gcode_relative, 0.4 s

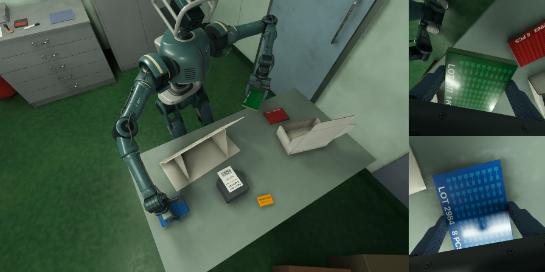R 502 -521 25, 5 20 -98, 97 -23 0, 95. L 361 234 152, 10 -18 -98, 95 32 4, 95. Base. Camera 762 -571 988, -40 39 -83, 69 73 1

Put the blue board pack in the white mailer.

T1 G91 G1 X-0.3 Y0.3 Z93.9 A0.0 B0.0 C0.0 S86.8
T2 G91 G1 X0.0 Y0.0 Z0.0 A0.0 B0.0 C0.0 S87.2
